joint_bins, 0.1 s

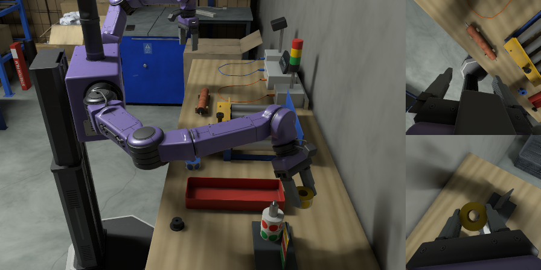R joints 95 71 94 72 -87 -100 -87, 577 -624 1016, 25 -45 -86, -88 -48 -1, 55. L joints 160 53 44 107 -11 -118 100, 425 273 1150, 0 0 -100, 35 -94 0, 94. Torso joints 718. Base. Camera 180 -1274 1649, 17 83 -53, 98 -20 0

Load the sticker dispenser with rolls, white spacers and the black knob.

129 134 125 138 131 122 141 121 128 128 128 128 128 128 128 255 128 128 128 128
